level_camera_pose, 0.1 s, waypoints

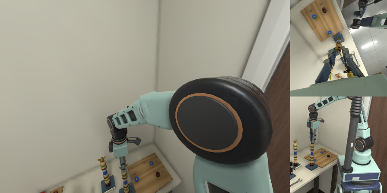R -114 525 335, 0 100 0, 27 0 -96, 24. Base. Camera 801, 0 38 93, 100 0 0
R472631334500600500527500404024 B500500500

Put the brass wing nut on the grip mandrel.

R472631334500600501527501404028
